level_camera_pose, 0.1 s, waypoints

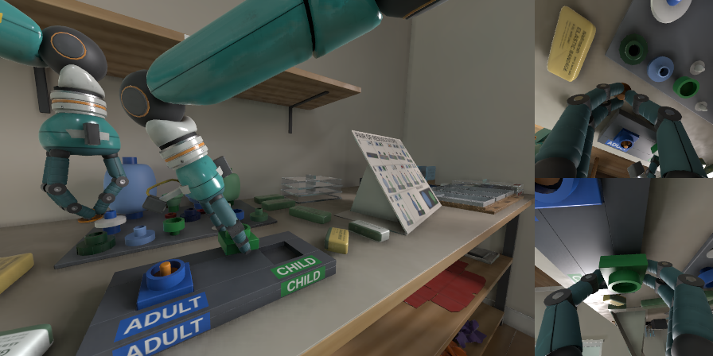R -54 134 297, 40 89 23, -48 -1 88, 51, tips 0 -34 145, 12 34 147, -12 34 147. L -292 81 290, 0 100 0, 51 0 86, 0, tips 0 9 145, 12 -8 146, -12 -8 147. Base. Camera 184, 0 11 99, 100 0 0
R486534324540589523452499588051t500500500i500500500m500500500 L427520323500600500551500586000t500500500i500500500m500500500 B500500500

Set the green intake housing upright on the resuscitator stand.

R486536324540589521453500588037t500501500i500499500m500499500 Lt500496499i500503499m500504498
